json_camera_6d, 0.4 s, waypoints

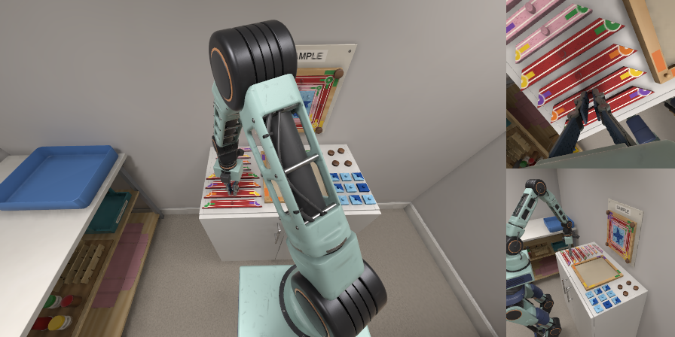R -90 96 797, 0 63 77, 97 18 -15, 11. Base. Camera 1509, 0 -63 -77
{"arm": {"position": [-0.090, 0.096, 0.797], "rotation": [0.235, -0.753, 0.615, 0.972, 0.183, -0.147], "gripper": 0.011}, "base": [0.000, 0.000, 0.000]}

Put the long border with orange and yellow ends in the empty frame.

{"arm": {"position": [-0.089, 0.085, 0.783], "rotation": [0.235, -0.753, 0.615, 0.972, 0.184, -0.147], "gripper": 0.000}, "base": [0.000, 0.000, 0.000]}
